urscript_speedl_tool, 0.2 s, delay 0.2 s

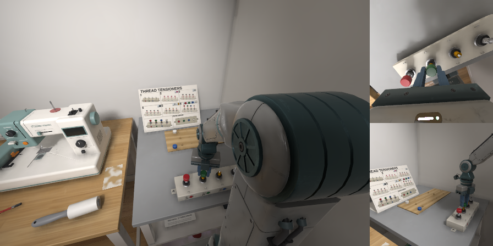R 82 535 383, 0 100 0, 99 0 -15, 27. Base. Camera 633, 0 57 82, 100 0 0

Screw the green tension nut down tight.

speedl(in_tool([0.002, 0.002, 0.001, 0.00, 0.00, 1.42]), a=5)
rq_move(255)
set_base([0.000, 0.000, 0.00])
